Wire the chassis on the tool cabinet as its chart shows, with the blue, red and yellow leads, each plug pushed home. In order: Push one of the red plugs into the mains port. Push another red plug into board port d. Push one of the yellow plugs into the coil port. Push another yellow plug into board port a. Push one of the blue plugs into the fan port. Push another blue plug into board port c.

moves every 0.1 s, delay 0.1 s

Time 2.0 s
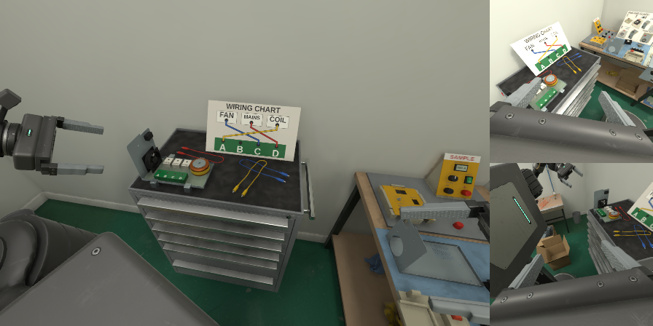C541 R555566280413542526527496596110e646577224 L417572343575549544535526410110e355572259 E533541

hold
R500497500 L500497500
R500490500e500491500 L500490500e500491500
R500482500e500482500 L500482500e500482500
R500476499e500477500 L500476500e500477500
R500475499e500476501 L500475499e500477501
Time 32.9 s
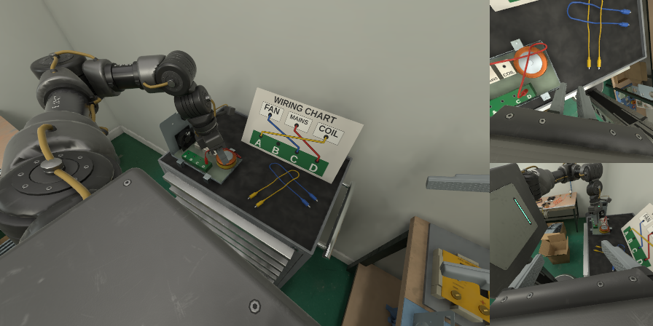C551 R561562276416543534536496593110e645573211 L488629353522597488540480411021e413559361 E539551

L539518476491495524500e601488532
L535522476492495525500e601486519
L531524478493496524500e597489508
L529526479493496524500e596490496
L525526481493497524500e594494487
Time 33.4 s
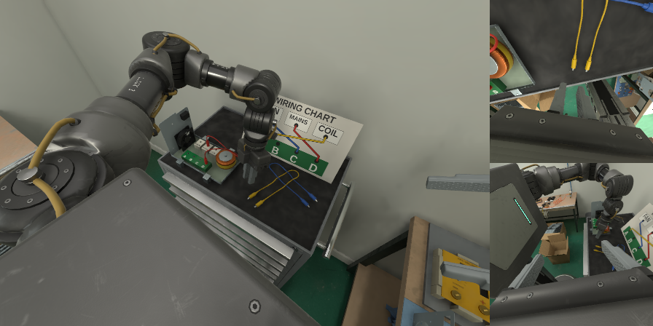C551 R561562276416543534536496593110e644573211 L506642341479594473555488418021e465553369 E539551

L521525485494498524500e589504477
L518526487495498522500e582511470
L512520491496499514500e555511475
L506512496498500506500e528508486
L500507498500500502500e510504494
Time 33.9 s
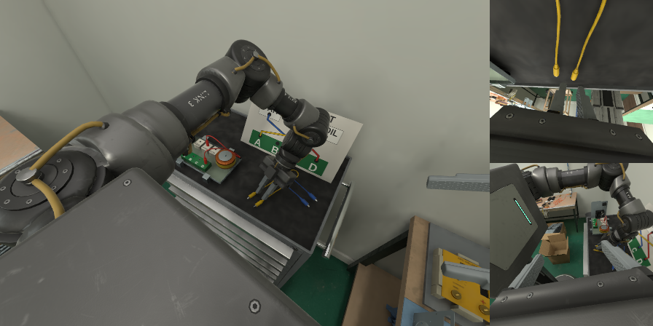C551 R560562276416542534536496593110e643573211 L513652336452580464560499420021e497556358 E539551

hold
hold
hold
hold
hold
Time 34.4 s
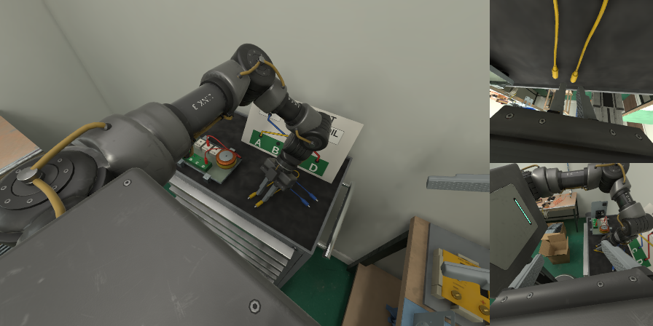C551 R561562276416542534536496593110e644573211 L514653335452580464560500420021e500557357 E539551

L498506498
L496512497
L496516496
L498516497
L499513498
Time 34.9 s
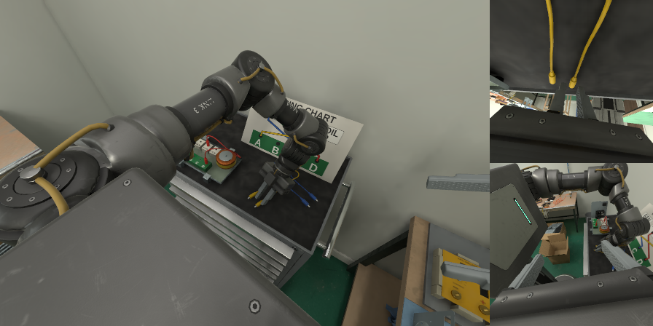C551 R561562276416542534536496593110e644573211 L513659334452580464560500420021e501561356 E539551

L500508499
L500504499
hold
hold
L500501500500500500479
hold
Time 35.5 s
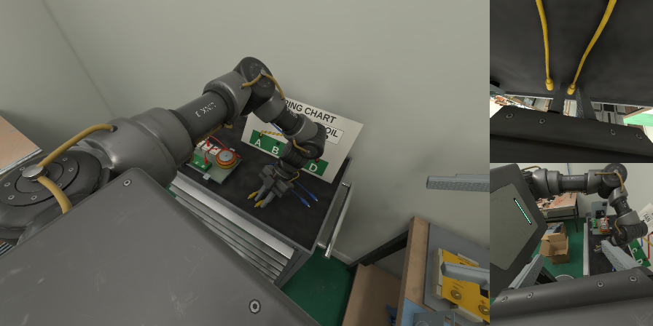C551 R561562276416542534536496593110e644573211 L513661334452580464560500420020e501563356 E539551

hold
hold
hold
hold
hold
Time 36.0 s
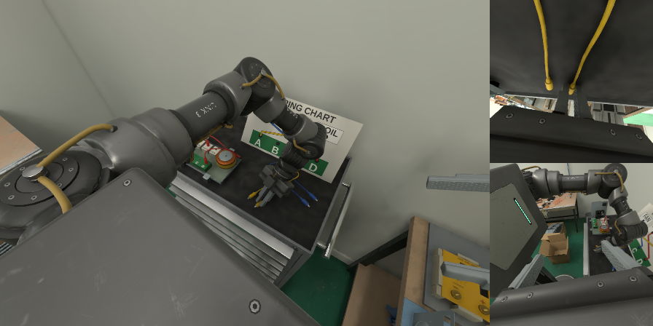C551 R561562276416542534536496593110e644573211 L513661334452580464560500420011e501563356 E539551

L498495501500500499500
L497486504501500496500
L494473511504501489500
L490464518507502482500
L488459526508503478500
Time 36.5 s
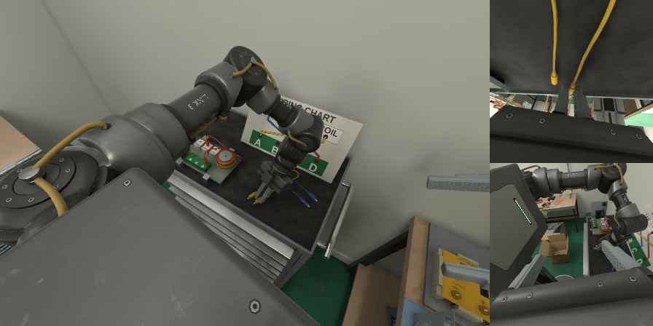C551 R560562276416542534536496593110e644573211 L511653337461586468558497419011e486552363 E539551

L488459533509504477500
L489461540510504477500
L489464545511504477500
L489468549511503478500e426481498
L487472552512503478500e425491493
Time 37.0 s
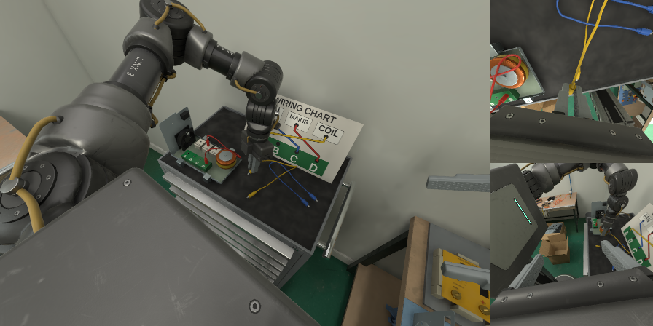C551 R561562276416542534536496593110e644573211 L505633357500599487549489414011e447536368 E539551

L483479553513503478500e426501488
L480486553514502478500
L476495548514501479500
L472503543514501479500
L466513533514500478500
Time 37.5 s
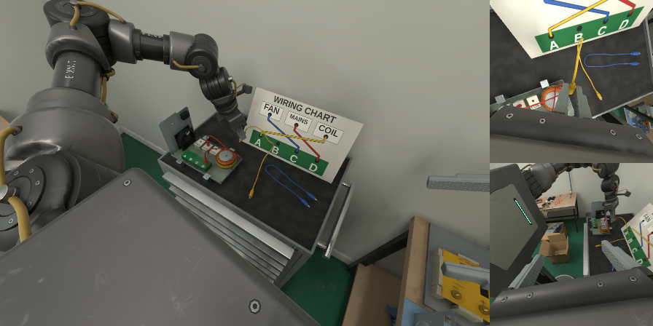C551 R561562276416542534536496593110e644573211 L495625384538592510542493409011e409543359 E539551

L461521524514498478500
L459527513514497479500
L459530506513496480500
L467527500510496484500
L476524496507497489500
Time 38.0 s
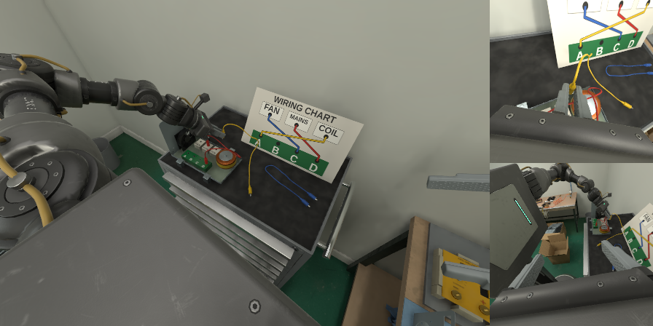C551 R561562276416543534536496593110e645573211 L475637394567567532544499410011e384556340 E539551

L488516496
L496510498501500498500
L499505500
hold
hold
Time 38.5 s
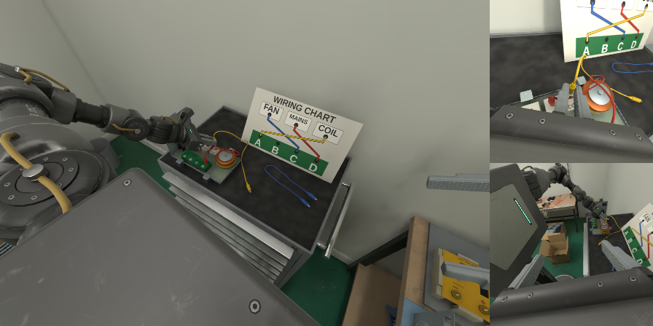C551 R561562276416542534536496593110e644573211 L469643393571560536545500411011e383557340 E539551

hold
hold
hold
hold
hold
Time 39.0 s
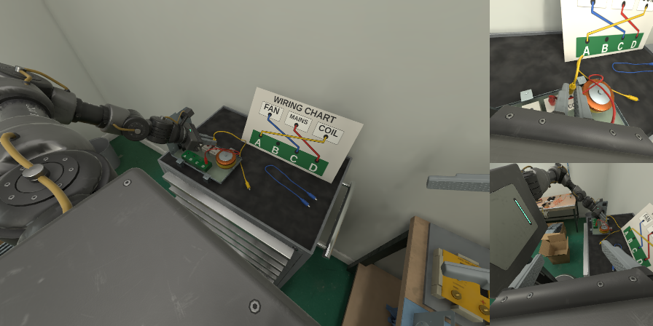C551 R561562276416542534536496593110e644573211 L469643393571560536545500411011e383557340 E539551

hold
hold
L501503498
L501506496
L501509496
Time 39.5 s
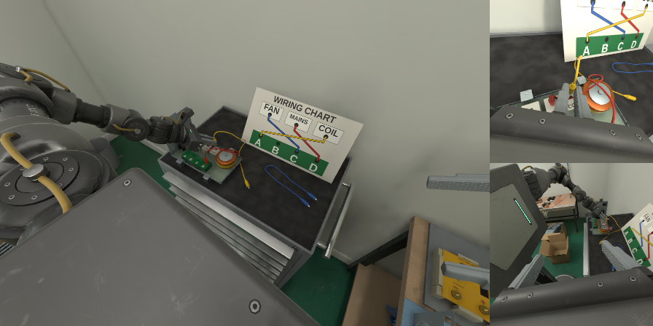C551 R561562276416542534536496593110e644573211 L470644392572560536545500411011e384558340 E539551

L500510496
L500510498
L500509499
L500510500
L500512500e505506503
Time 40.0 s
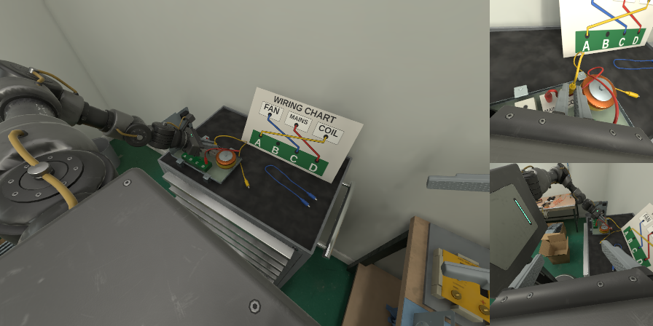C551 R561562276416542534536496593110e644573211 L470648391572559537545500411011e386559343 E539551

L500513500
L500514500
L500511500
hold
hold
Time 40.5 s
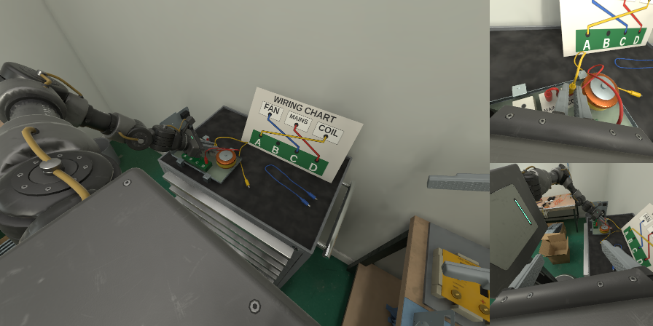C551 R561562276416542535536496593110e644573212 L470649392573558538545501411011e387560344 E539551

hold
L500505500
L500500500
L500499500
hold
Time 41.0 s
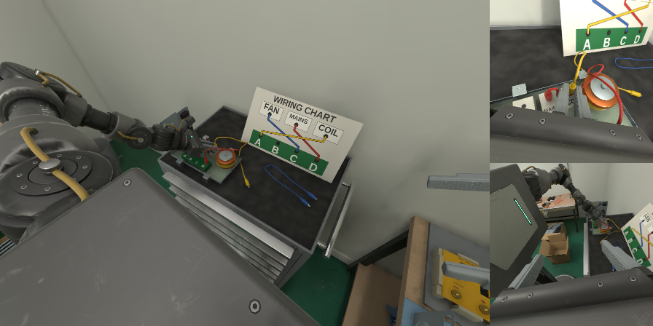C551 R561562276416542534536496593110e644573211 L470649391572560536545500411011e386559342 E539551

hold
hold
hold
L500499499500500500510
hold
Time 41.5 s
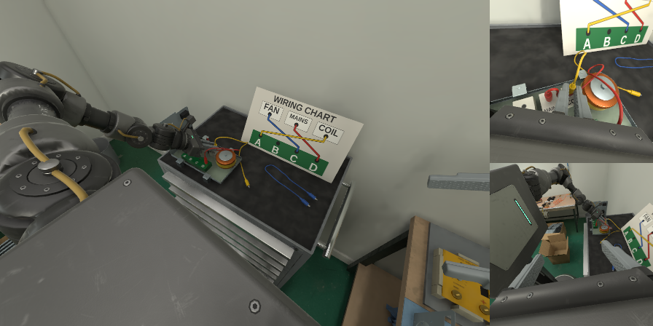C551 R561561276416542534536496593110e644573211 L470649391571560536545500411011e386559342 E539551

hold
hold
hold
hold
hold
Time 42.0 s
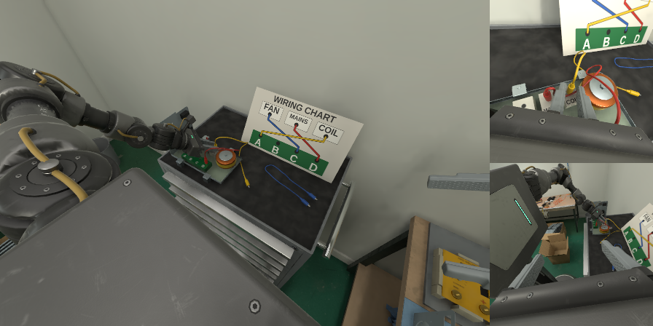C551 R561562276416542534536496593110e644573211 L470649391571560536545500411021e386559343 E539551

L495496498
L487490494
L474478488
L467468481498500500500
L481462476492497503500e470483462
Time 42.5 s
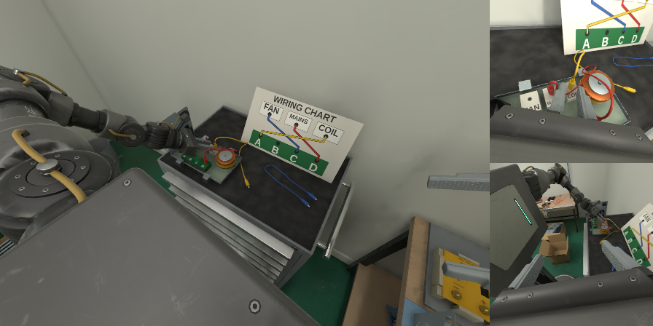C551 R561562276416542534536497593110e644573210 L462642387571560536546500411021e375555330 E539551

L503463473486495506500
L521474472479493509500
L531486471474490511500
L538490472472488511500
L540491473472486511500
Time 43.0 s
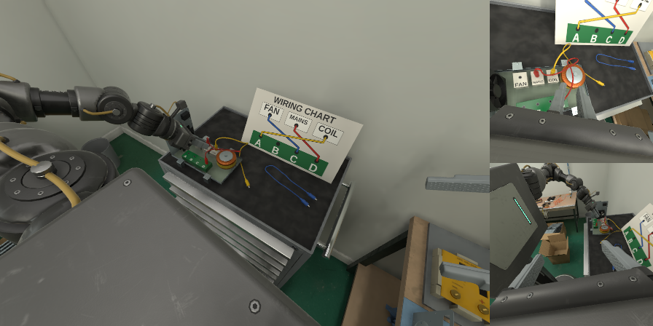C551 R561562276416542535536496593110e644574211 L466630374560576524556481420021e375553330 E539551

L543490474472484511500
L546491477472483510500
L546495485473481510500
L545500491474479510500
L538509496476477511500
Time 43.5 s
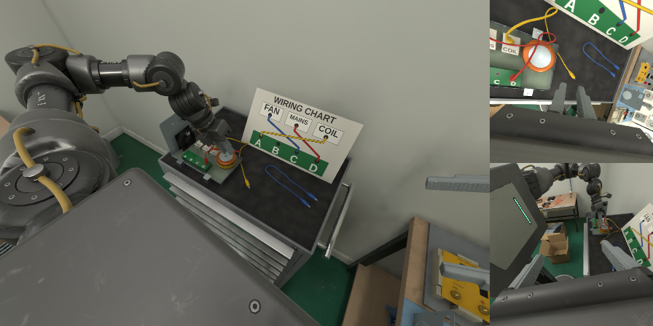C551 R561562276416542535536496593110e644574211 L491626362540591493583460462021e407554358 E539551

L529518499477475513500
L518530499479475515500
L509540497482476517500e543514514
L501548493484478520500
L497548491487481520500
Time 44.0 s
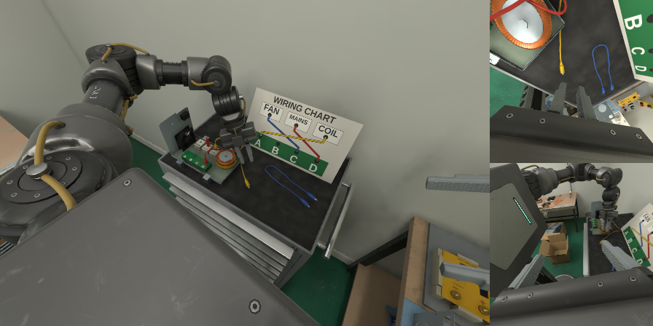C551 R561562276416543534537496593110e644573211 L502638361525593473597477512021e427559366 E539551

L496537492492488514500
L497521495497495506500
L498508497
hold
L499500500501500500500
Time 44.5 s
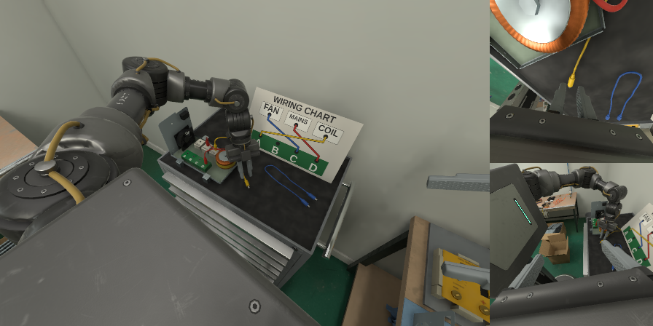C551 R561562276416542534536496593110e644573211 L501654357512592463595500532021e438566368 E539551

hold
L501501500
L501506497
L502511493
L501515492
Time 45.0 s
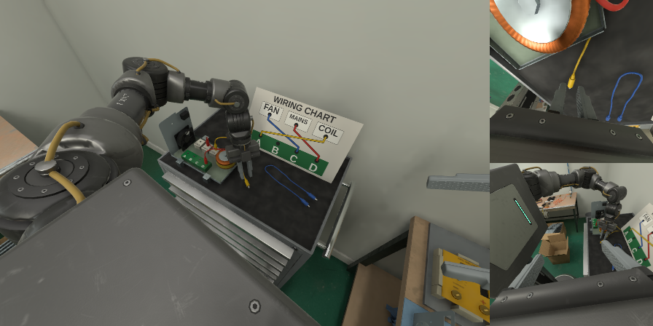C551 R561562276416542534536496593110e644573211 L501655357512593464595500532021e438568367 E539551

L502516494
L501513497
L501509499
hold
hold
